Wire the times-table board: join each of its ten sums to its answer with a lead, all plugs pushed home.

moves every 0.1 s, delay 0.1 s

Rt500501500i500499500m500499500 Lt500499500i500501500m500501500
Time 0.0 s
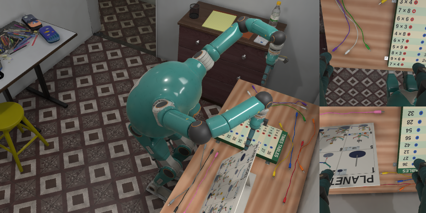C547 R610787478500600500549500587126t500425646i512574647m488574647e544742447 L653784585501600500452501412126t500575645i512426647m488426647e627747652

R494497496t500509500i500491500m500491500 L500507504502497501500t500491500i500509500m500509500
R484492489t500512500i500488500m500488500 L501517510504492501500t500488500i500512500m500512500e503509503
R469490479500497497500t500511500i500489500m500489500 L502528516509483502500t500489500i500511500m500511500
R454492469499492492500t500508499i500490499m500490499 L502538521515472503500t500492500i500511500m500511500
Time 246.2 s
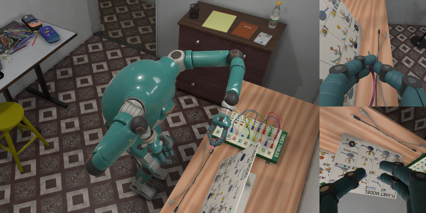C547 R514779444550587496499505600022t500480645i512519646m488519646e437786439 L570807487460561431412495546000t500507644i512498646m488488647e608767600

L529473543519479523500e497480538
L531480545520478523500
L533485546520477523500
L533489546520476522500
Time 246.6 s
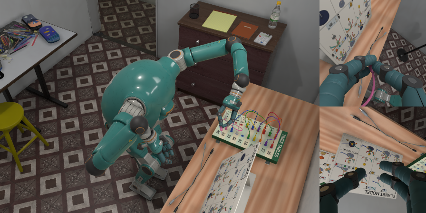C547 R514779444550587496499505600022t500480645i512519646m488519646e437786439 L584795507460566437411455508000t500507644i512498646m488488647e607757617

L533493547521476522500
L533496547521475521500e491492530
L533499546520475520500e490492528
L532501547520475520500e491495524
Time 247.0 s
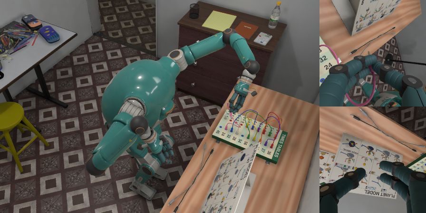C547 R514779444550587496499505600022t500480645i512519646m488519646e437786439 L599793528461572443437434460000t500507644i512498646m488488647e604754633

L533504548520474519500e492498522
L534506548520474518500e492499520
L534508548520474517500
L534512548519474516500
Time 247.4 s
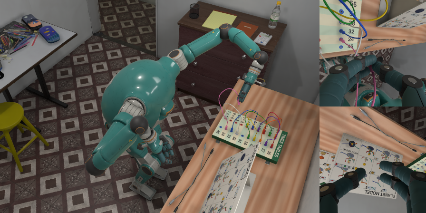C547 R514779444550587496499505600022t500480645i512519646m488519646e437786439 L614795549461577450480439423000t500507644i512498646m488488647e600753643

L534518547518474515500
L533526546518475514500
L529538541517477513500e500507505
L522548531515479511500
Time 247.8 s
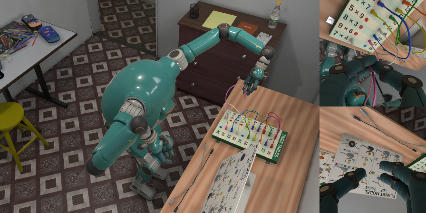C547 R514779444550587496499505600022t500480645i512519646m488519646e437786439 L628804570461581456525463410000t500507644i512498646m488488647e598756649

L509556511512483508500
L495558490508489505500
L481549468504495502500
L472536456e510503479
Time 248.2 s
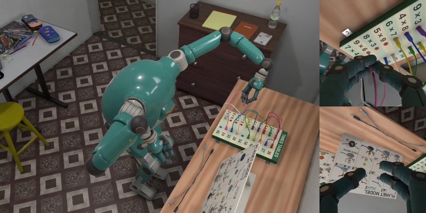C547 R514779444550587496499505600022t500480645i512519646m488519646e437786439 L630828572461583460547481414000t500507644i512498646m488488647e601761648

L475522462
L485511476
L493505490
hold
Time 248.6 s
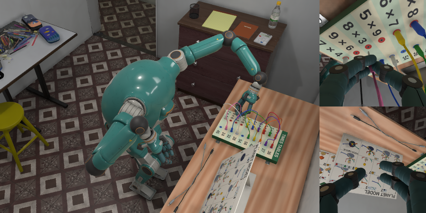C547 R514779444550587496499505600022t500480645i512519646m488519646e437786439 L621837558461584461547482414000t500507644i512498646m488488647e604762640

hold
hold
L501503500498500499500
L501506501496500498500
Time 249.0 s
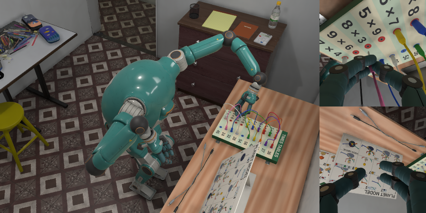C547 R514779444550587496499505600022t500480645i512519646m488519646e437786439 L621837558462583460547481414000t500507644i512498646m488488647e604762640

L500507502497500498500
L499507501
L498506499
L498505498499500500500
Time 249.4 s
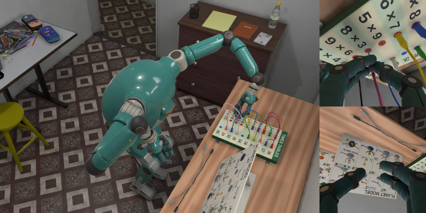C547 R514779444550587496499505600022t500480645i512519646m488519646e437786439 L621840558464583457547477415000t500507644i512498646m488488647e604764642

L499505499
L500505500
hold
hold
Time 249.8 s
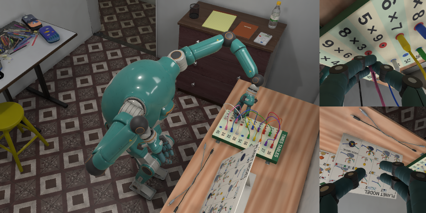C547 R514779444550587496499505600022t500480645i512519646m488519646e437786439 L620842558463582457547476415000t500507644i512498646m488488647e605765642

hold
L500505500
L500509501501500500500
L500512501
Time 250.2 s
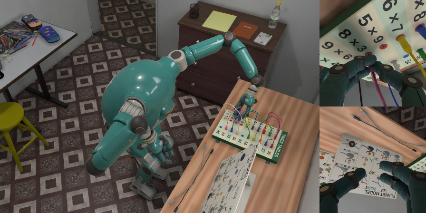C547 R514779444550587496499505600022t500480645i512519646m488519646e437786439 L620844558463582457547476415000t500507644i512498646m488489647e605765642

L499513502502500500500t500497499
L499512502i500503499m500506498
L499511502t500495498i500504498m500506498
L499511502t500494498
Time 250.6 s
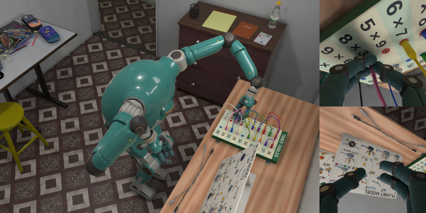C547 R514779444550587496499505600022t500480645i512519646m488519646e437786439 L620846558464583457547477415000t500508644i512498646m488490646e605766641

L499510502502500500500i500504498m500507498
Lt500493498i500505498m500508498
Lt500492497
L499509502t500494497i500504498m500506498
L500504501501500500500t500498499i500501499m500502499
L500500500500500500500t500501500i500499500m500499500
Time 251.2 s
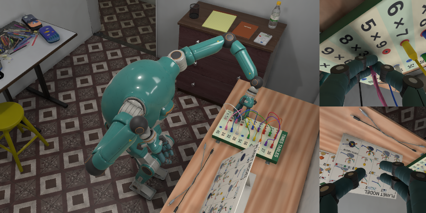C547 R514779444550587496499505600022t500480645i512519646m488519646e437786439 L620846558464583458547477415000t500508644i512500646m488490646e605766641

L500499499t500502500i500497500m500498500
Lt500503500i500496500m500497500
L501500501t500504500i500495500m500496500
L502499502t500511501i500485501m500490500
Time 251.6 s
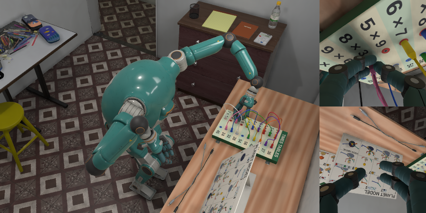C547 R514779444550587496499505600022t500480645i512519646m488519646e437786439 L620846558463583458547477415000t500509644i512498646m488488646e605766641

L503496504t500509501i500486501m500493500
L505492506t500506501m500497500
L507489509i500494500e497494504
L508488510t500504500i500493500m500497500
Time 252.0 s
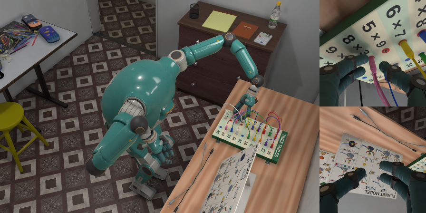C547 R514779444550587496499505600022t500480645i512519646m488519646e437786439 L622844559464583458547477415020t500519645i512484646m488480646e605766642

L508488510t500513500i500486500m500488500
L508489510t500520500i500479500m500480500
L507490508t500525500i500475500m500474500
L506492507t500519500i500481500
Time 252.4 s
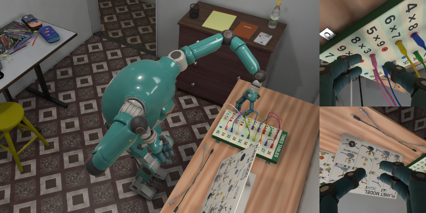C547 R514779444550587496499505600022t500480645i512519646m488519646e437786439 L625839564464583458547477415042t500530645i512471647m488471646e603764645

L505493506
L504494504
L503495504
L503496504
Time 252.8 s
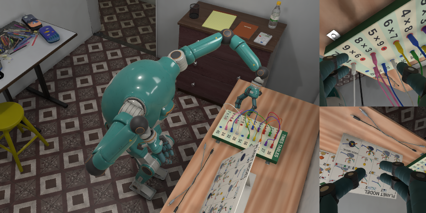C547 R514779444550587496499505600022t500480645i512519646m488519646e437786439 L627835566464583458547477415079t500549645i512453647m488452646e602763646

L503497503
L503497502
L502497502
L501498502
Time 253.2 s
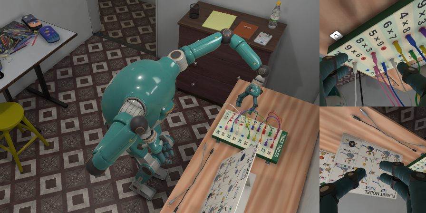C547 R514779444550587496499505600022t500480645i512519646m488519646e437786439 L629834568464583458547477415080t500549645i512452647m488452646e602763646

L502498502
L502497502
L503495504
L505493507
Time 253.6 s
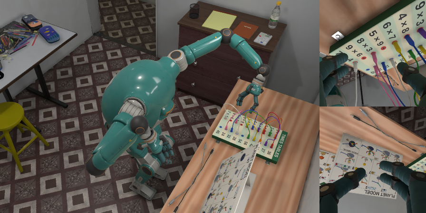C547 R514779444550587496499505600022t500480645i512519646m488519646e437786439 L630833569464583458547477415080t500549645i512452647m488452646e602763647

L508490509
L510487511
L511484513
L511483514
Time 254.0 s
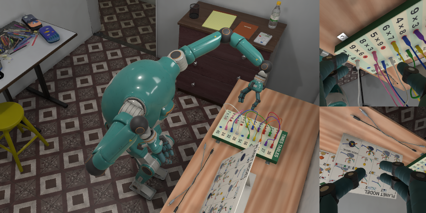C547 R514779444550587496499505600022t500480645i512519646m488519646e437786439 L632829572464583458547477415080t500549645i512452647m488452646e601762648

L510485512
L508489510
L506492507
L504494505e499496499
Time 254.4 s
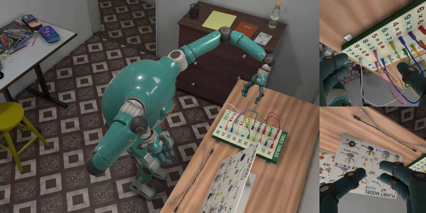C547 R514779444550587496499505600022t500480645i512519646m488519646e437786439 L637822577464583458547477415080t500549645i512452647m488452646e600761649

L503497503
hold
L500500500
hold
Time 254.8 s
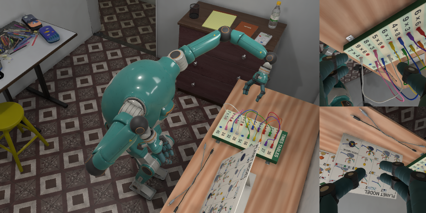C547 R514779444550587496499505600022t500480645i512519646m488519646e437786439 L639820579464583458547477415080t500549645i512452647m488452646e600760649

L499498499t500494500i500504500m500505500
L498491498501500499500t500487500i500512500m500513500
L497481497503500499500
L494467495508499498500t500489500i500512500m500512500
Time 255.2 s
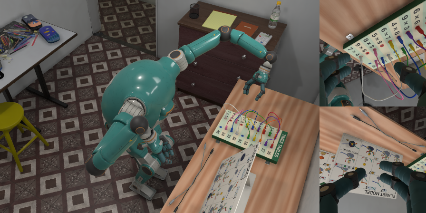C547 R514779444550587496499505600022t500480645i512519646m488519646e437786439 L638817579464584459547478415065t500541645i512459647m488459646e600760649

L491457492513498497500t500489500i500512500m500512500
L485455487516498496500t500489500i500512500m500512500e496473483
L480461484516498496500t500488500i500512500m500512500e496472480
L482474485513499497500t500498500i500502500m500501500
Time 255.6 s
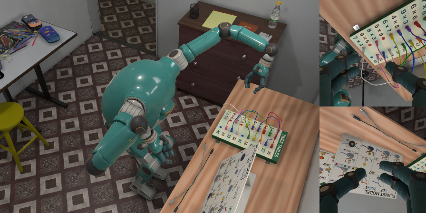C547 R514779444550587496499505600022t500480645i512519646m488519646e437786439 L633799575470592475549492413039t500528646i512472647m488473646e598751645

L488487490509499498500t500490497i500508498m500507498
L494495495t500496500i500505500m500505500
Lt500491497i500508498m500507498
Lt500500501i500501501m500500501
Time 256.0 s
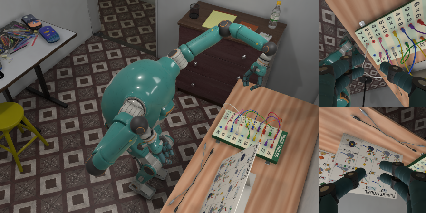C547 R514779444550587496499505600022t500480645i512519646m488519646e437786439 L628794572473595485550501414024t500520644i512480646m488480646e598745639

Lt500496499i500503499m500503499
Lt500502502i500499501m500500501
Lt500497499i500504499m500503499 B500497500
Lt500502501i500499501m500499501 B500491500
Lt500502501 B499485500
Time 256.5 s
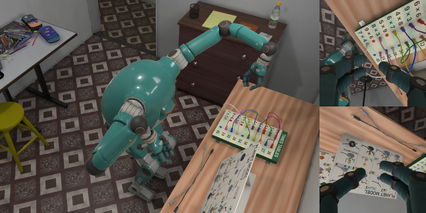C547 R514779444550587496499505600022t500480645i512519646m488519646e437786439 L628794571473595485550500413018t500518644i512483646m488482645e597745639

Lm500499501 B499479500
B499474500
L500500499 B499470500
B499467500
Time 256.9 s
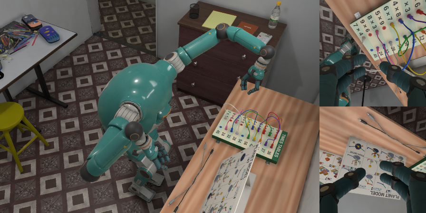C547 R508779435550587496499505600022t500480645i512519646m488519646e432786431 L623794563473595485550500413022t500520646i512481647m488481646e593745632

B499466500
B499466500
B499467500
B499469500
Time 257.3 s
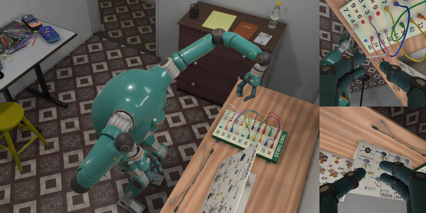C547 R501779422550587496499505600022t500480645i512519646m488519646e424786419 L615794549473595485550500413022t500520646i512481647m488481646e585745619

B499472500
B499476500
B499482500
B500488500
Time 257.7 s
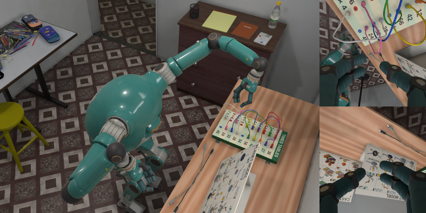C547 R494780412550587497499504600022t500480645i512519646m488519646e418786408 L609794539473595485550501413022t500520646i512481647m488481646e579745608

B500494500
hold
hold
hold
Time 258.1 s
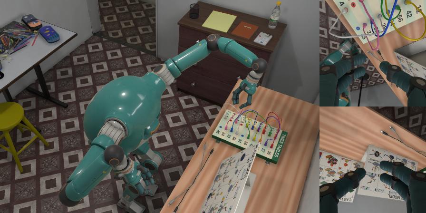C547 R493779410550587496499505600022t500480645i512519646m488519646e416786405 L608794537473595485550501413022t500520646i512481647m488481646e577745605

hold
hold
hold
hold
L491496493505499498500
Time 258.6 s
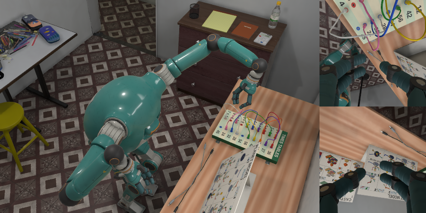C547 R493779410550587496499505600022t500480645i512519646m488519646e416786405 L608794537473595485550500413022t500520646i512481647m488481646e577745605

L480492484511498497500
L466491472518498494500
L456493463524497492500e493472449
L453501460527496490500e489472435
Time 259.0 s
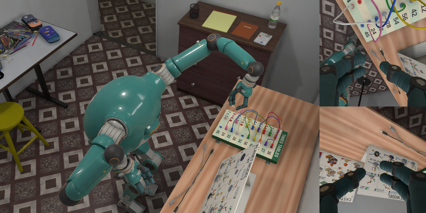C547 R493779410550587496499505600022t500480645i512519646m488519646e416786405 L600791531478598499552511416022t500520646i512481647m488481646e576740597

L454511462527496490500e486479428
L458524465527496489500
L463536469526496489500
L471548476525497489500
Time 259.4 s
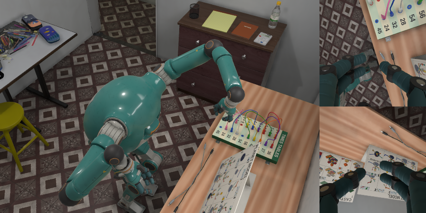C547 R493779410550587496499505600022t500480645i512519646m488519646e416786405 L580796515493592538561534429022t500520646i512481647m488481646e570731566

L479555482524497488500
L486560488523497488500e484540434
L491563492521498489500e484549441
L494565495518499491500
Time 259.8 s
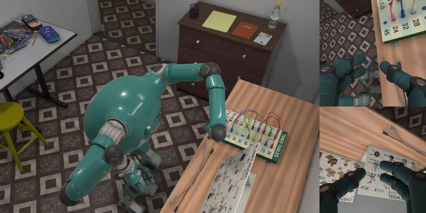C547 R493779410550587496499505600022t500480645i512519646m488519646e416786405 L570819508506572570572545447022t500520646i512481647m488481646e564744535

L495562498514500492500
L497546501508500495500
L498527503
L500512502
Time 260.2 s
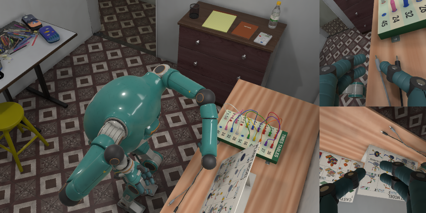C547 R493779410550587496499505600022t500480645i512519646m488519646e416786405 L568843507512554583578547458022t500520646i512481647m488481646e559767518

L500504501
hold
hold
L501504505t500497500i500503500m500503500
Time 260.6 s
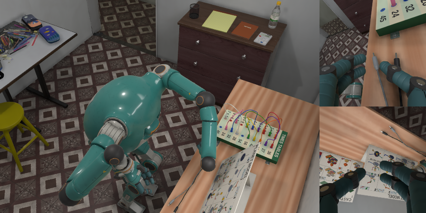C547 R493779410550587496499505600022t500480645i512519646m488519646e416786405 L568847508512554583578547458022t500520646i512481647m488481646e559769518

L501509510500501500500t500496499i500503499m500503499
L501511511t500497500i500503500m500503500
L501511508500501500500t500495498i500504499m500503499
L501511506t500491497i500507498m500507498
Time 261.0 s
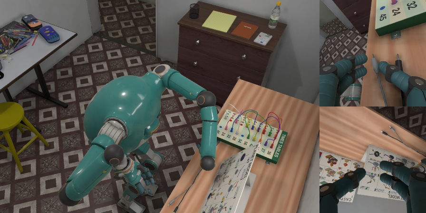C547 R493779410550587496499505600022t500480645i512519646m488519646e416786405 L568850511513554583577547457016t500517645i512484646m488484646e561769519

L501511504t500499500i500501500m500501500
L501510503t500496499i500503499m500503499
L500509501t500500502i500502501m500501501
L500508500t500499502m500502501
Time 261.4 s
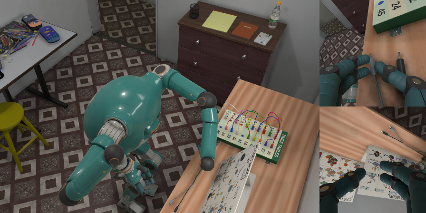C547 R493779410550587496499505600022t500480645i512519646m488519646e416786405 L569854513514554583577547457007t500511643i512488646m488487645e562772519

L500506500t500506502i500503501m500497501
L499507501t500507502i500504500
L498507501i500504500
Li500505500
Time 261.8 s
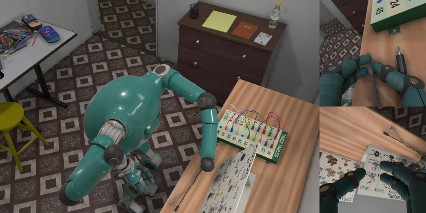C547 R493779410550587496499505600022t500480645i512519646m488519646e416786405 L569856513514554583578546457003t500507642i512491646m488485646e561773519

L498506500500501501500i500504500
Li500505500m500499500
Li500505500
Lt500505503i500501500m500501500
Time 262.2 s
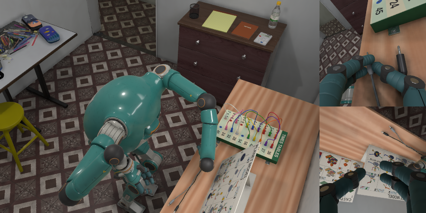C547 R493779410550587496499505600022t500480645i512519646m488519646e416786405 L569856513515553583578546457000t500507642i512496646m488484646e561773519

Lt500499500i500505497m500506498
L498506501t500493497i500509494m500511496
Lt500490496i500512494m500514496
Li500510495m500513496
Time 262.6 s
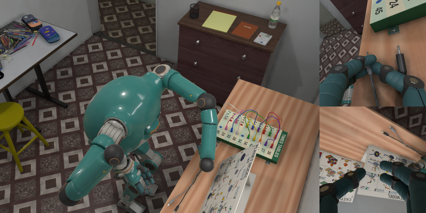C547 R493779410550587496499505600022t500480645i512519646m488519646e416786405 L569856513515554583578546457000t500505641i512499645m488484646e561773519

hold
hold
Li500510495
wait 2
L499491500500502503500t500489495i500512494m500515495
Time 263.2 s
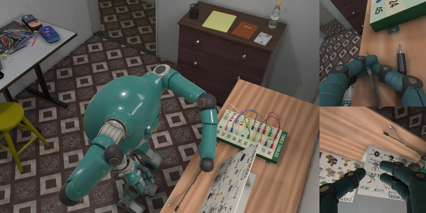C547 R493779410550587496499505600022t500480645i512519646m488519646e416786405 L569856513515553583577547457000t500504642i512500645m488485646e561773519

L500476500500507508500t500486492i500514492m500518493
L501467500500516520500t500487493i500513493m500516493e504469512
L500468501500524531500t500493497i500508496m500511496
L500470501500529535500t500497499i500505497m500508497
